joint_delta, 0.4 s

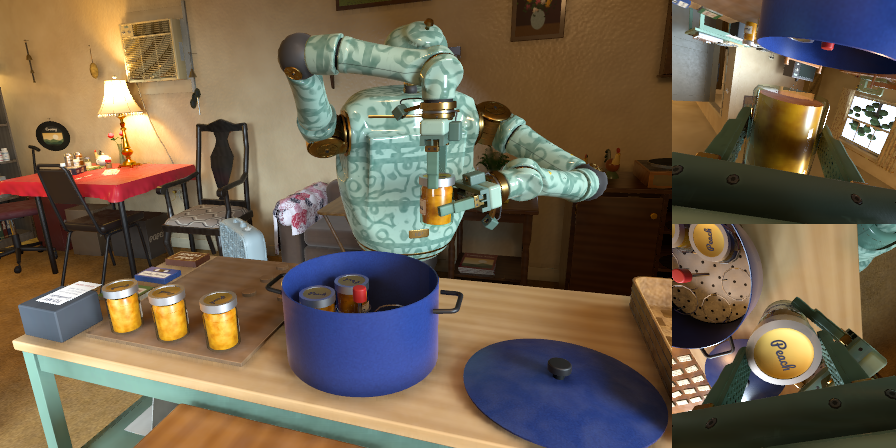R joints 141 20 -117 97 156 -93 35, 466 -78 1091, -1 0 -100, -83 56 1, 70. L joints 68 31 -67 109 108 -31 -27, 466 -82 1033, 8 -98 -16, 100 8 1, 66. Torso joints 277. Base. Camera 1352 -452 1282, -94 17 -28, 19 98 -5

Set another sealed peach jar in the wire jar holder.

R505500497501502509729488 L504500496501495504505490 B500500500
